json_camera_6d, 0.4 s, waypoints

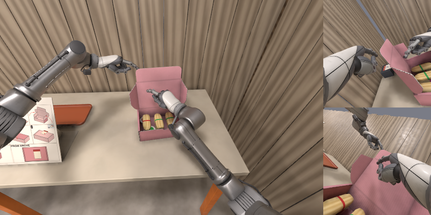R -29 -27 728, -50 8 86, -39 -91 -14, 0, tips 27 85 102, 31 119 131, 5 43 70, -11 40 64. L -181 -163 730, 43 52 74, -76 65 -1, 0, tips 27 -86 102, 31 -119 131, 5 -44 70, -11 -41 63. Base. Head -2 39. Camera 1400, 0 -77 -64
{"right": {"position": [-0.029, -0.027, 0.728], "rotation": [-0.771, 0.408, -0.490, -0.393, -0.909, -0.139], "gripper": 0.000, "thumb": [0.027, 0.085, 0.102], "index": [0.031, 0.119, 0.131], "middle": [0.005, 0.043, 0.070], "ring": [-0.011, 0.040, 0.064]}, "left": {"position": [-0.181, -0.163, 0.730], "rotation": [0.487, 0.555, -0.674, -0.758, 0.652, -0.010], "gripper": 0.000, "thumb": [0.027, -0.086, 0.102], "index": [0.031, -0.119, 0.131], "middle": [0.005, -0.044, 0.070], "ring": [-0.011, -0.041, 0.063]}, "base": [0.000, 0.000, 0.000], "head": [-0.031, 0.688]}

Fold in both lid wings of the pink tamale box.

{"right": {"position": [-0.029, -0.031, 0.724], "rotation": [-0.773, 0.406, -0.488, -0.383, -0.911, -0.152], "gripper": 0.000, "thumb": [0.027, 0.085, 0.102], "index": [0.031, 0.119, 0.131], "middle": [0.006, 0.043, 0.070], "ring": [-0.010, 0.041, 0.064]}, "left": {"position": [-0.157, -0.132, 0.695], "rotation": [0.491, 0.559, -0.668, -0.756, 0.654, -0.008], "gripper": 0.000, "thumb": [0.027, -0.085, 0.102], "index": [0.031, -0.119, 0.131], "middle": [0.006, -0.043, 0.069], "ring": [-0.011, -0.041, 0.063]}, "base": [0.000, 0.000, 0.000], "head": [-0.030, 0.689]}
